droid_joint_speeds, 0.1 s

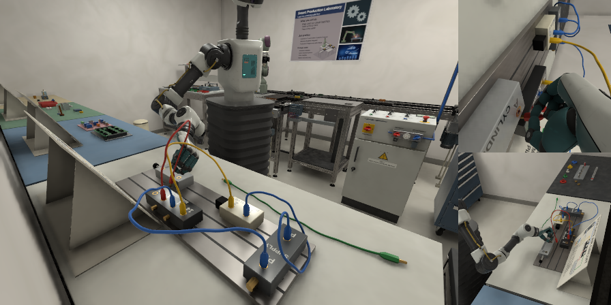R joints -17 46 109 -5 -46 -2, 427 -505 67, 26 -72 -65, 94 34 0, 0, tips 17 39 107, 19 50 108, 7 44 74, -10 40 66, -22 39 59. Torso joints 434. Base. Camera 1033 -638 385, -81 44 -38, 47 88 0

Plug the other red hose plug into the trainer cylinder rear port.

[0.00, -0.05, -0.01, -0.09, 0.00, -0.04, 0.85, -0.002, -0.033, -0.016, -0.002, 0.052, -0.008, 0.000, 0.000, 0.000, 0.000, 0.000, 0.000, 0.000, 0.000, 0.000, 0.000, 0.000, 0.000, 0.00]
